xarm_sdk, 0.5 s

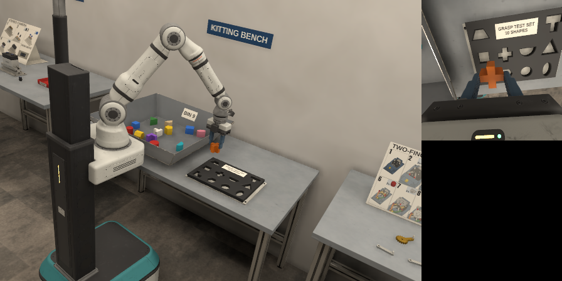R 432 -309 174, -1 1 -100, 4 -100 -1, 47. Base. Camera -869 -1147 945, 75 50 -44, 60 -79 13
arm.set_servo_cartesian([431.8, -308.5, 173.9, -179.6, 0.7, 2.2])
arm.set_gripper_position(361)
base.move(0.0, 0.0, 0.0)

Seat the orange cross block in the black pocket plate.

arm.set_servo_cartesian([439.4, -358.2, 80.2, -179.8, 0.8, 4.7])
arm.set_gripper_position(284)
base.move(0.1, 0.0, 0.0)
